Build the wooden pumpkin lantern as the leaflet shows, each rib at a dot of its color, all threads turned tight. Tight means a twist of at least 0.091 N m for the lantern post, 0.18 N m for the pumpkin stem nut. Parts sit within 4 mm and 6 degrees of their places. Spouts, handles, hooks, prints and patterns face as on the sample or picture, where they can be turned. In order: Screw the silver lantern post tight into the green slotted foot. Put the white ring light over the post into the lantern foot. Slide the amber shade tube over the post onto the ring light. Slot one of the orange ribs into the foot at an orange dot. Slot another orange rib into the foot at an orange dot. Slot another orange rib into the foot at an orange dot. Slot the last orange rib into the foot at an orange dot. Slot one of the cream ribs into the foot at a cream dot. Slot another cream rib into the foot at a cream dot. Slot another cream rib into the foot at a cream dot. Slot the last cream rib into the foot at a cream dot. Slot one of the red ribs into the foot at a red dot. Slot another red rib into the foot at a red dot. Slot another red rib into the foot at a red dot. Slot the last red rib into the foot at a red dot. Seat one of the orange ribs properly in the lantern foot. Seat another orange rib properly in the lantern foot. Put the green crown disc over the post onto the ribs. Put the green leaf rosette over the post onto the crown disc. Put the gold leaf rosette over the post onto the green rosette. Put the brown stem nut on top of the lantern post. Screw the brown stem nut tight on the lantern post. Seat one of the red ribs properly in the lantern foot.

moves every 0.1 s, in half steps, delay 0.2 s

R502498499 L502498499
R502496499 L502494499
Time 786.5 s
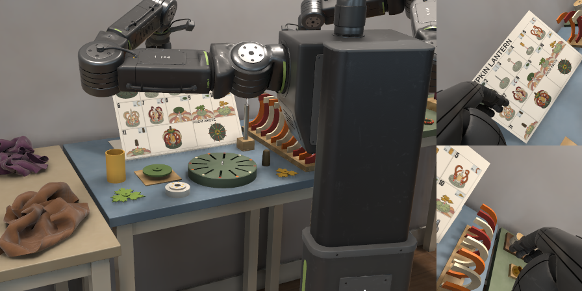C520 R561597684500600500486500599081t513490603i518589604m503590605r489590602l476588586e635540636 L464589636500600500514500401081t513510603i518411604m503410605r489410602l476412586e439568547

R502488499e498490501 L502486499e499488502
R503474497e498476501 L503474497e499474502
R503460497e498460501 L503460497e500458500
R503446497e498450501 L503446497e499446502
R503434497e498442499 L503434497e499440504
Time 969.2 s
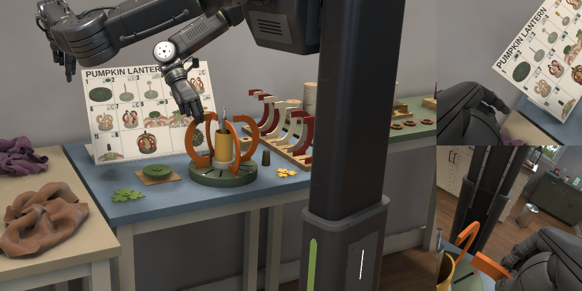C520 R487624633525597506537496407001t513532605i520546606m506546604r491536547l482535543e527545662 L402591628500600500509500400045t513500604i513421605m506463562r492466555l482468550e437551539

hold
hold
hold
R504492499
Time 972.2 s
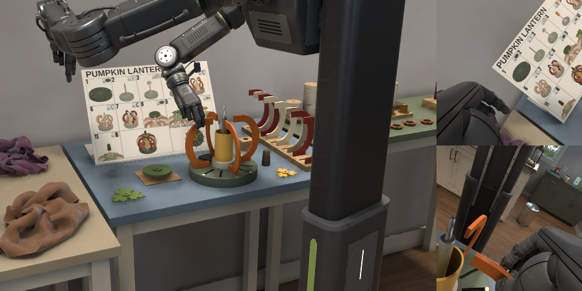C520 R488627635524597505537496407002t513532605i520546606m505547605r491536547l482535543e528547661 L402591629500600500509500400045t513500604i513421605m506463562r492466555l482468550e437551539

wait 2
Rt501510497i499495498
Rt500504499i499498499m500498499
Rt500499500i500501500m500501500
Rt500499500
Rt500498500i500502500m500502500
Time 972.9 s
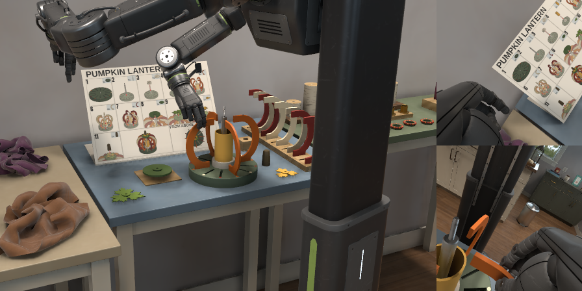C520 R488628635524597505536496407003t513532605i520547606m505548605r491536547l482535543e529548662 L402591629500600500509500400045t513500604i513421605m506463562r492466555l482468550e437551539

Rt500498500i500502500m500503500
Rt500495500i500506500m500505500r500500501l500500501
R504498501t500495500i500506500l500499502
Rr500498505
Ri499502500r500499503l500499505
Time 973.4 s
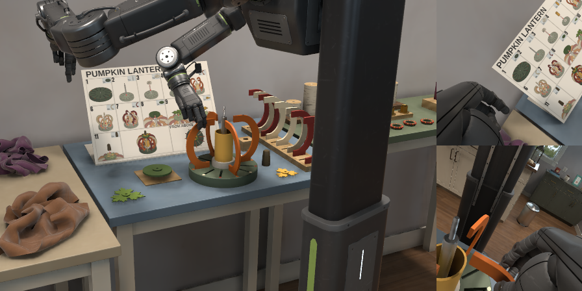C520 R488628636524597505536496407009t513529605i521550606m505551605r491536547l482535543e529548662 L402591629500600500509500400045t513500604i513421605m506463562r492466555l482468550e437551539

Rr500498504l500500503
Rr500498503l500500502
Ri500499500r500499503l500500501
Rl500500501
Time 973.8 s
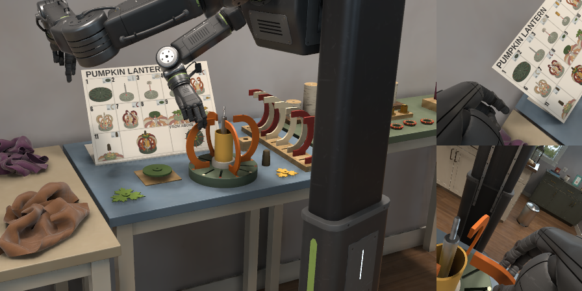C520 R488628636524597505537496407016t513525605i520554606m505553605r492534552l482534547e529548662 L402591629500600500509500400045t513500604i513421605m506463562r492466555l482468550e437551539

hold
Rr500501501l501500501
R504496499
R506476500
R509452505t500501500i500499500m500499500r500500501l500500501
R524442526498500506500
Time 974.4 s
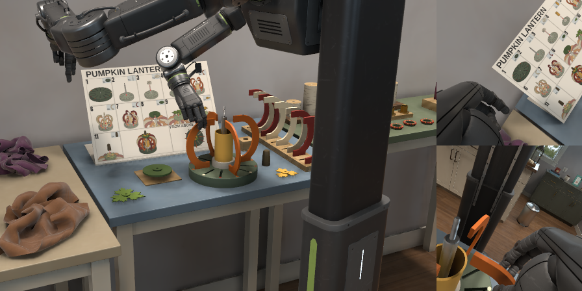C520 R488628636524597505537496407016t513525605i520553606m505554605r492534555l482534549e529548662 L402591629500600500509500400045t513500604i513421605m506463562r492466555l482468550e437551539

R545448553497500510500
R567460584496498513500l500499501
R584470606493498517500
R593476617493498519500e613464591
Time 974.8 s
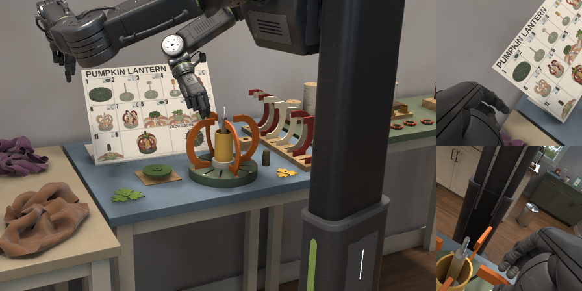C520 R492620640521598505537497407014t513526605i520552606m505553605r492534556l482534550e533542670 L402591628500600500509500400045t513500604i513421605m506463562r492466555l482468550e437551539

R601478619493498519500e620462583
R609480613494498521500e624464574
R618486603494498521500e632470563
R629492587494498521500e645476552
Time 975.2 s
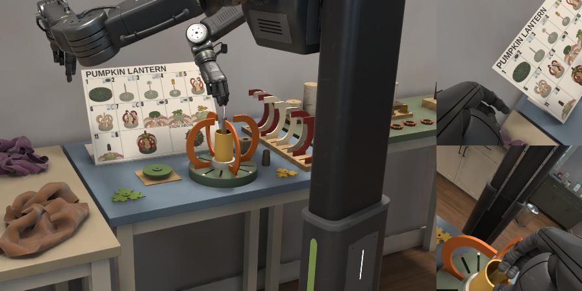C520 R505616658510599501538497408014t513526605i520552606m505553605r492534556l482533550e549536685 L402591629500600500509500400045t513500604i513421605m506463562r492466555l482468550e437551539

R640498570492498521500e651482540
R649504554493498519500e657486527
R655508539493498519500e659490513
R658510531494498519500e663488499
